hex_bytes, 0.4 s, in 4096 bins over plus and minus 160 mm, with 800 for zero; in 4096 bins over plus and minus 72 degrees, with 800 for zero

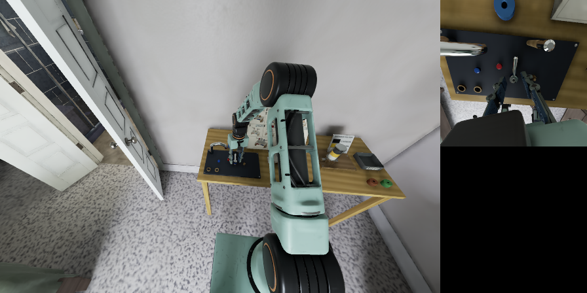R 91 697 521, -1 100 -7, 97 3 26, 41. Base. Camera 739, 0 75 67, 100 0 0

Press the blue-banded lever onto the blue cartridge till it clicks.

8068038568017FD80EB41800800800
